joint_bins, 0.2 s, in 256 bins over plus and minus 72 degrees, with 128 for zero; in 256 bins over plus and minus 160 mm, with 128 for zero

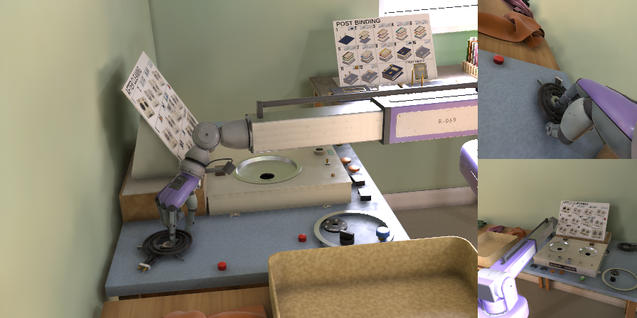R joints -13 91 297 31 -60 -49, 872 291 18, 6 8 -100, 59 80 10, 15, tips 14 23 122, 15 72 123, 7 33 79, -8 29 71, -16 30 62. Torso joints 469. Base. Camera 591 1376 662, 11 -91 -39, -99 -9 -8

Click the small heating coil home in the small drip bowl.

128 128 128 128 128 128 0 129 128 128 128 128 128 128 127 126 128 127 126 127 128 127 128 128 128 128
